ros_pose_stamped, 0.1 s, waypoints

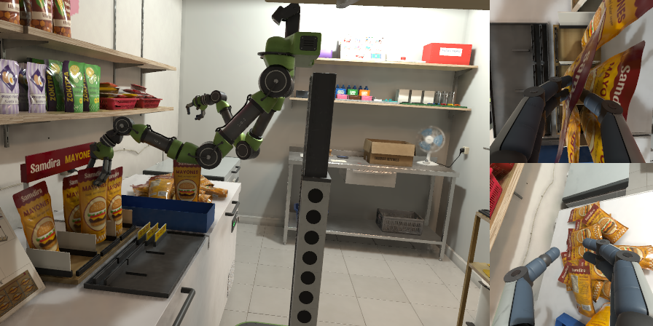R 589 -524 1354, 49 -60 -63, -87 -26 -43, 34, tips 0 -26 146, 12 25 146, -12 25 146. L 723 377 1129, 3 37 -93, 100 -10 0, 0, tips 0 6 145, 12 -6 148, -12 -7 148. Base. Camera 11 1724 1477, 11 -98 -17, -99 -12 6
right_pose: {position: {x: 0.5887, y: -0.5242, z: 1.3538}, orientation: {x: 0.669, y: -0.606, z: 0.425, w: 0.067}}
right_gripper: {position: 0.0345}
right_thumb: {thumb_x: 0.0000, thumb_y: -0.0263, thumb_z: 0.1457}
right_index: {index_x: 0.0115, index_y: 0.0251, index_z: 0.1462}
right_middle: {middle_x: -0.0115, middle_y: 0.0254, middle_z: 0.1464}
left_pose: {position: {x: 0.7229, y: 0.3771, z: 1.1288}, orientation: {x: -0.728, y: -0.659, z: -0.139, w: 0.129}}
left_gripper: {position: 0.0000}
left_thumb: {thumb_x: 0.0000, thumb_y: 0.0062, thumb_z: 0.1447}
left_index: {index_x: 0.0115, index_y: -0.0065, index_z: 0.1484}
left_middle: {middle_x: -0.0115, middle_y: -0.0068, middle_z: 0.1483}
base: {forward: 0.0000, left: 0.0000, turn_left: 0.000}

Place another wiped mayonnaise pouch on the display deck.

right_pose: {position: {x: 0.5882, y: -0.5247, z: 1.3538}, orientation: {x: 0.669, y: -0.607, z: 0.423, w: 0.068}}
right_gripper: {position: 0.0343}
right_thumb: {thumb_x: 0.0000, thumb_y: -0.0271, thumb_z: 0.1450}
right_index: {index_x: 0.0115, index_y: 0.0249, index_z: 0.1462}
right_middle: {middle_x: -0.0115, middle_y: 0.0258, middle_z: 0.1463}
left_pose: {position: {x: 0.7222, y: 0.3765, z: 1.1105}, orientation: {x: -0.728, y: -0.659, z: -0.141, w: 0.128}}
left_thumb: {thumb_x: 0.0000, thumb_y: -0.0138, thumb_z: 0.1336}
left_index: {index_x: 0.0115, index_y: 0.0123, index_z: 0.1386}
left_middle: {middle_x: -0.0115, middle_y: 0.0121, middle_z: 0.1381}
base: {forward: 0.0000, left: -0.0001, turn_left: 0.000}
